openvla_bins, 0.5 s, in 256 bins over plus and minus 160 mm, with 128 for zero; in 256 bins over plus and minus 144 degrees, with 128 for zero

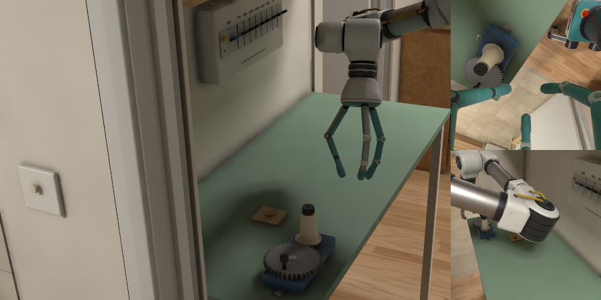R 281 50 1416, -5 100 2, 89 5 -46, 50, tips 0 -31 199, 27 16 199, -27 16 200. Base. Camera 844, -6 -91 -42

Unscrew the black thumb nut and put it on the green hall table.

94 124 133 133 131 144 73 128 128 128 128 128 128 128 128 128 128 128 128
